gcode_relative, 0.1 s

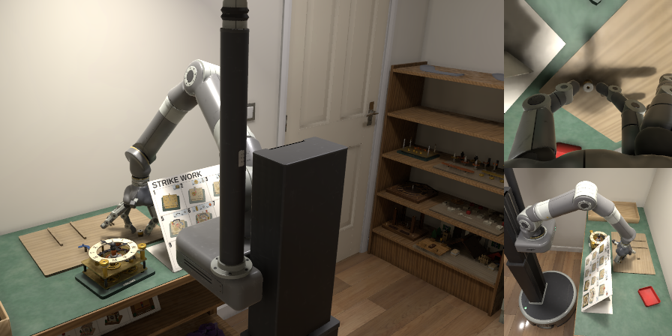R 653 12 41, 5 4 -100, 72 69 6, 29, tips 0 -27 176, 30 122 159, 0 25 178, -30 123 158. Base. Camera -746 699 842, 71 -61 -35, -65 -76 3

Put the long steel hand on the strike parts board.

G91 G1 X0.0 Y0.0 Z0.0 A0.0 B0.0 C0.0 S28.4
M100 (index) 0.0 1.0 -0.3
